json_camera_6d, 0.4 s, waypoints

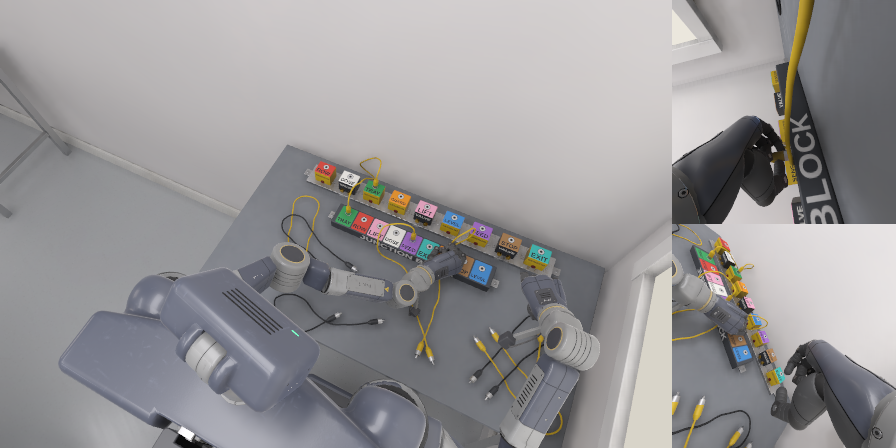R 437 169 1044, 26 28 93, -14 -94 32, 10, tips 18 29 106, 17 65 108, 6 44 74, -10 40 66, -22 39 60. L 317 68 1310, 20 -59 78, -97 0 25, 0, tips 10 -38 103, 18 -59 108, 6 -45 63, -10 -43 56, -22 -41 51. Base. Camera 1236, -3 -49 -87
{"right": {"position": [0.437, 0.169, 1.044], "rotation": [-0.955, 0.215, 0.202, -0.143, -0.936, 0.321], "gripper": 0.010, "thumb": [0.018, 0.029, 0.106], "index": [0.017, 0.065, 0.108], "middle": [0.006, 0.044, 0.074], "ring": [-0.010, 0.040, 0.066], "little": [-0.022, 0.039, 0.060]}, "left": {"position": [0.317, 0.068, 1.310], "rotation": [0.153, 0.806, 0.572, -0.967, 0.003, 0.255], "gripper": 0.000, "thumb": [0.010, -0.038, 0.103], "index": [0.018, -0.059, 0.108], "middle": [0.006, -0.045, 0.063], "ring": [-0.010, -0.043, 0.056], "little": [-0.022, -0.041, 0.051]}, "base": [0.000, 0.000, 0.000]}

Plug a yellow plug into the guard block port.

{"right": {"position": [0.438, 0.168, 1.046], "rotation": [-0.956, 0.215, 0.200, -0.143, -0.936, 0.323], "gripper": 0.010, "thumb": [0.018, 0.029, 0.106], "index": [0.017, 0.065, 0.108], "middle": [0.006, 0.044, 0.074], "ring": [-0.010, 0.040, 0.066], "little": [-0.021, 0.040, 0.059]}, "left": {"position": [0.310, 0.076, 1.325], "rotation": [0.143, 0.809, 0.570, -0.971, 0.002, 0.240], "gripper": 0.000, "thumb": [0.021, -0.059, 0.090], "index": [0.024, -0.034, 0.090], "middle": [0.006, -0.045, 0.064], "ring": [-0.011, -0.043, 0.056], "little": [-0.022, -0.042, 0.051]}, "base": [0.000, 0.000, 0.000]}
